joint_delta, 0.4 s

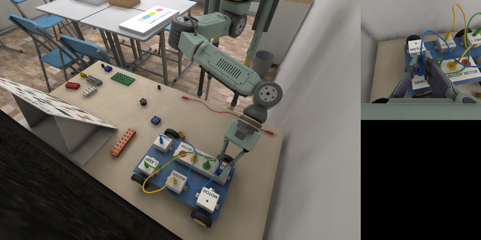R joints 24 102 -97 94 -130 81 93, 908 161 881, 75 -20 -63, -26 -97 0, 11. Torso joints 590. Camera 1122 131 1357, -56 -25 -79, -41 91 0

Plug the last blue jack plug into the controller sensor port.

R502502523491560509464497
